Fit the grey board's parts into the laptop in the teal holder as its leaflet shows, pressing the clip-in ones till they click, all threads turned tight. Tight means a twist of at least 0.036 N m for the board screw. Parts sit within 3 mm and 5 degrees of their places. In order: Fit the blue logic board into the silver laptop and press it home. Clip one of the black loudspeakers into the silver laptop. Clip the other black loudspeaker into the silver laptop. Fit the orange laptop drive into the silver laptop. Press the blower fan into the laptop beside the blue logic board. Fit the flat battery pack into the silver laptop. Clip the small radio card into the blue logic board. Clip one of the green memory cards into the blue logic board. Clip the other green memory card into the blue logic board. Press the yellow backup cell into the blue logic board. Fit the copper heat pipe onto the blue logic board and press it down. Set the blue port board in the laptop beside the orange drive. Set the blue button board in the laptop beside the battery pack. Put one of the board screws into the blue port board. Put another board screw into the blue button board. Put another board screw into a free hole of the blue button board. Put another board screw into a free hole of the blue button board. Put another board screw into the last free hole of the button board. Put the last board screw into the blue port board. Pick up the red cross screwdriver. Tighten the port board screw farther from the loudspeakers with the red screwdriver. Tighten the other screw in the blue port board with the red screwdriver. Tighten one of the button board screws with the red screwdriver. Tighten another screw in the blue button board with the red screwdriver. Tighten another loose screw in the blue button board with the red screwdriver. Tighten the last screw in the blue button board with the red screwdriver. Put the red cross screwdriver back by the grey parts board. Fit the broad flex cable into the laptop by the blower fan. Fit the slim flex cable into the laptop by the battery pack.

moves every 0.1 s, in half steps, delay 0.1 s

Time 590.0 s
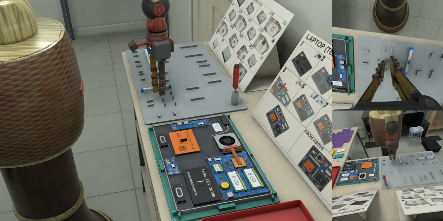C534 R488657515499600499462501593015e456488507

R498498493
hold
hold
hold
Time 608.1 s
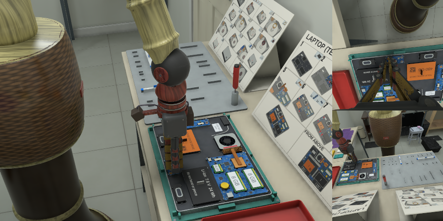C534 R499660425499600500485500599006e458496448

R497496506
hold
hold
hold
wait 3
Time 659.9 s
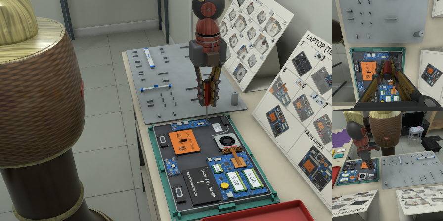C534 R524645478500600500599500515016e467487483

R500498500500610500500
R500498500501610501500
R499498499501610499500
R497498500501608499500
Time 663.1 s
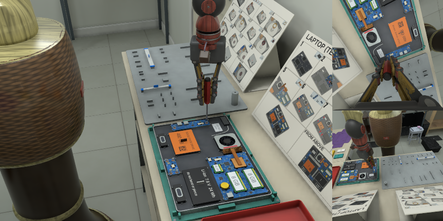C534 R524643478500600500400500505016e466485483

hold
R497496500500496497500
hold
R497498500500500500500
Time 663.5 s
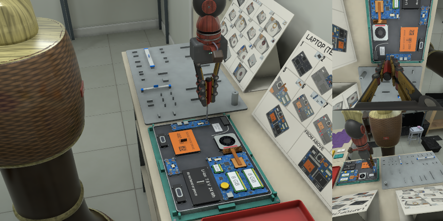C534 R524643477500600500403500476016e466485483

hold
hold
hold
hold
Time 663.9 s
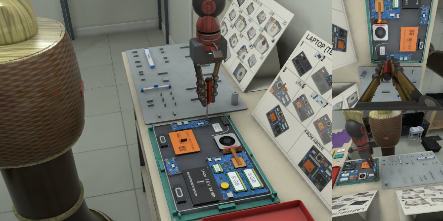C534 R524644478500600500403500475016e466486483

hold
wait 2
R497500500
R497504500
R497504500
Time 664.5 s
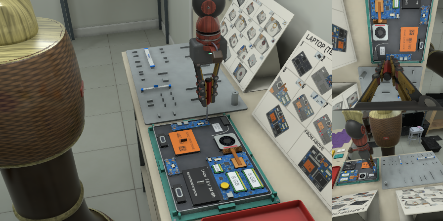C534 R524644478500600500403500476016e466486483

hold
R499498499
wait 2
R497498503
R496498502
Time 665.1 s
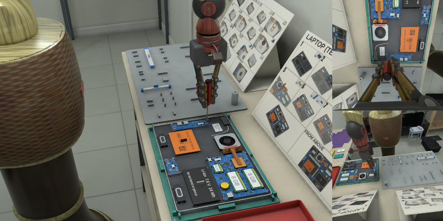C534 R524645477500600500403500476016e467486482

R493498499500498500500
R496498499
R499500499500508500500
R500500500501544501500
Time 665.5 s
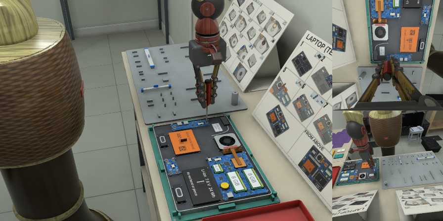C534 R524645478500600500403500475016e466486482

R497498500501584501500
R497498500500604500500
R497496500500608500500
R497496500501610501500
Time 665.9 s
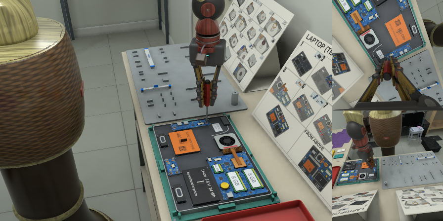C534 R524645478500600500406500533016e467486483

R497496500501610501500
R497498500501608501500
R497498500501608501500
R497496500501610501500
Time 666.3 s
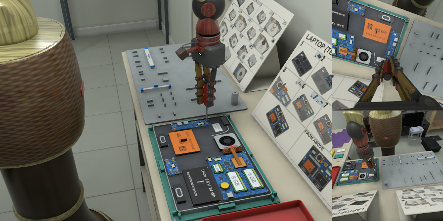C534 R524645477500600500456500590016e467486483

R496496502500610500500
R496496502500610500500
R497496500501610501500
R497496500503610500500
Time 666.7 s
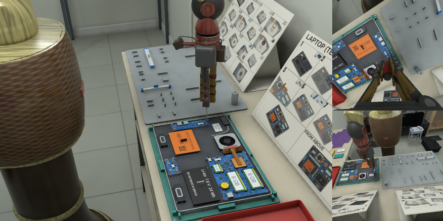C534 R524645478500600500533500594016e467486483

R497496500501610501500
R497496500501608501500
R499498501501608501500
R499498501500610500500
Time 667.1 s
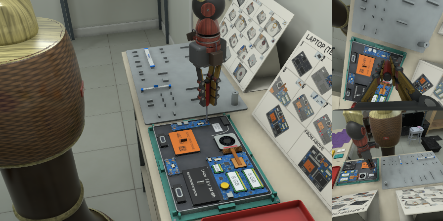C534 R524645478500600501590500544016e467486482

R499498501500610500500
R499496501501610501500
R497496500501610501500
R497496500501610501500
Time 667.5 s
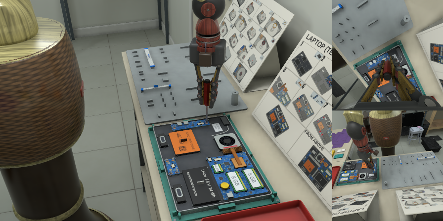C534 R524645478500600500594500467016e467486483

R497496500500610500500
R497496500500610500500
R499496501500602500500
R497488500501566501500
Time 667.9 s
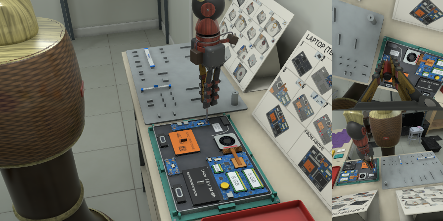C534 R524645478500600500543500410016e467486483

R497482500501518501500
R497484500500460500500
R497494500500416500500
R497498500499396499500
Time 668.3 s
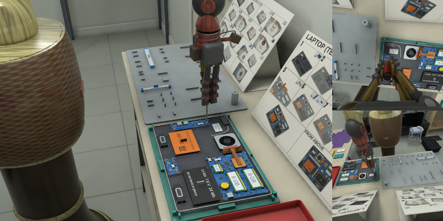C534 R524643478500600500544500410016e466485483

R497498500499392499500
R497496500500392500500
R497496500500390500500
R499496499500390500500
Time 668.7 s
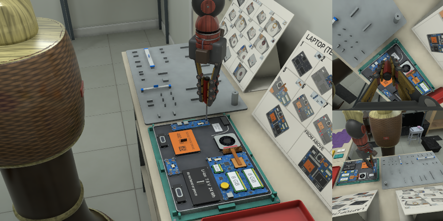C534 R524643478500600500594500466016e466485483

R496496499500390500500
R497496500500392500500
R497496500500392497500
R499496499500390497500
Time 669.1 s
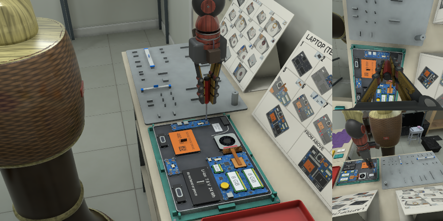C534 R523643478500600500590500543016e466485483

R497496497499390499500
R499496499500390500500
R499498499500390500500
R499496499499392499500
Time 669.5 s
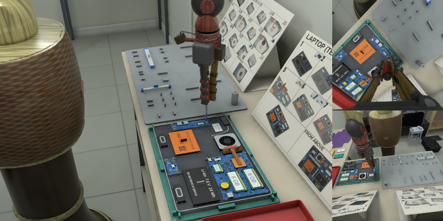C534 R523643478500600501533499594016e466485483

R497496500499392499500
R497496500499390499500
R499498499499390499500
R499496499499390499500
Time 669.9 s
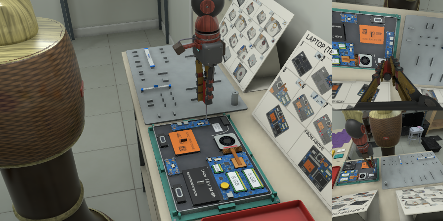C534 R523643478500600500457500590016e466485483

R500496500500390500500
R500496500500390500500
R499498499499392499500
R499496499499392499500
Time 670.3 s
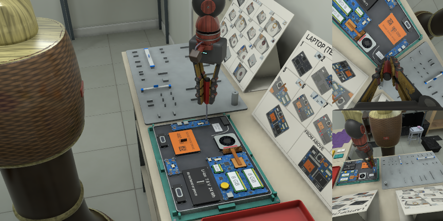C534 R524643477500600500406500533016e466485482

R497496500499398499500
R499496501500434500500
R499496501500474500500
hold
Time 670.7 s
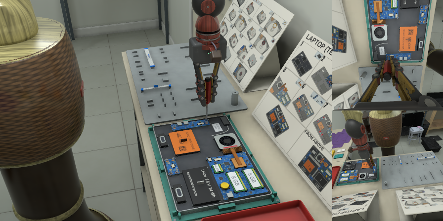C534 R524643478500600500403500476016e466485483

R499496499
hold
hold
R497498500500498500500
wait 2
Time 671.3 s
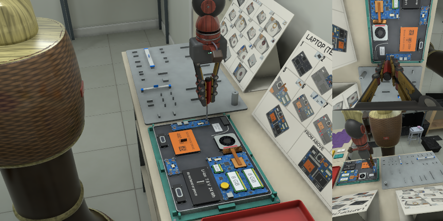C534 R524643477500600500403500475016e466485482

R497502500
R497506500
R497506500
R500502500
